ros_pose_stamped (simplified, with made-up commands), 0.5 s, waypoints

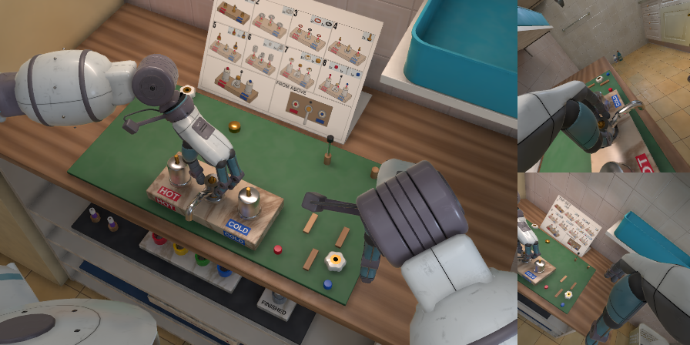R 627 -79 364, 0 0 -100, 90 44 0, 119, tips 21 -14 152, 30 130 154, 6 130 155. L 598 317 91, -4 -5 -100, -40 92 -3, 29, tips 22 -32 153, 34 -80 155, 9 -83 155. Base. Camera 237 -276 1043, 38 46 -80, 76 -65 -1
right_pose: {position: {x: 0.6271, y: -0.0794, z: 0.3642}, orientation: {x: -0.529, y: -0.849, z: -0.001, w: 0.001}}
right_gripper: {position: 0.1190}
right_thumb: {thumb_x: 0.0213, thumb_y: -0.0136, thumb_z: 0.1519}
right_index: {index_x: 0.0299, index_y: 0.1296, index_z: 0.1536}
right_middle: {middle_x: 0.0058, middle_y: 0.1303, middle_z: 0.1545}
left_pose: {position: {x: 0.5983, y: 0.3166, z: 0.0908}, orientation: {x: 0.202, y: -0.979, z: 0.020, w: 0.027}}
left_gripper: {position: 0.0287}
left_thumb: {thumb_x: 0.0220, thumb_y: -0.0323, thumb_z: 0.1531}
left_index: {index_x: 0.0345, index_y: -0.0801, index_z: 0.1547}
left_middle: {middle_x: 0.0094, middle_y: -0.0828, middle_z: 0.1546}
base: {forward: 0.0000, left: 0.0000, turn_left: 0.000}

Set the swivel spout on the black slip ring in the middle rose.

right_pose: {position: {x: 0.6272, y: -0.0794, z: 0.3641}, orientation: {x: -0.529, y: -0.849, z: -0.001, w: 0.001}}
right_thumb: {thumb_x: 0.0212, thumb_y: -0.0135, thumb_z: 0.1519}
left_pose: {position: {x: 0.6043, y: 0.3218, z: 0.1170}, orientation: {x: 0.220, y: -0.975, z: 0.021, w: 0.026}}
left_gripper: {position: 0.0445}
left_thumb: {thumb_x: 0.0209, thumb_y: -0.0246, thumb_z: 0.1526}
left_index: {index_x: 0.0336, index_y: -0.0906, index_z: 0.1538}
left_middle: {middle_x: 0.0092, middle_y: -0.0913, middle_z: 0.1538}
base: {forward: 0.0002, left: 0.0000, turn_left: 0.000}
